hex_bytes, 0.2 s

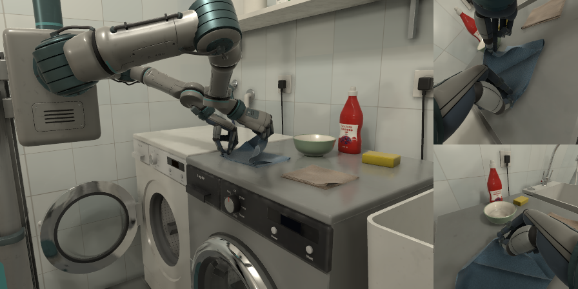R 152 182 1027, 26 77 58, 94 -5 -34, 0, tips 19 46 120, 30 55 121, 6 50 122, -8 29 64, -17 31 56. L 28 239 1058, 2 100 -2, -100 2 -2, 4, tips 15 -37 122, 24 -54 121, 6 -57 123, -9 -32 78, -18 -32 70. Camera 1107, 0 20 98, 100 2 0

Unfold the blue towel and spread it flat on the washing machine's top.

800800800800800800FFF8008008008008008008008008008008008008008008007FD7E1801800800800FFF8017DB8008008147FB800824801800800800800800800
